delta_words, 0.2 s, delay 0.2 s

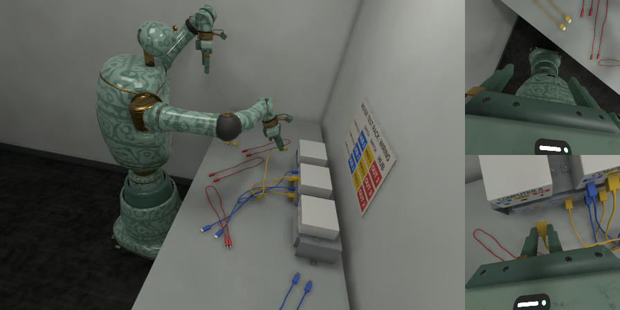R 271 653 946, 49 86 -10, -20 0 -98, 20. L -99 400 1209, 0 100 0, 18 0 -98, 110. Base. Camera 793, 4 60 80, 100 -7 0

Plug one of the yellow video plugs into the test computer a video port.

R right 45 down 24 away 23 tipaway 0 close 20 L right 0 tipaway 0 B500500500
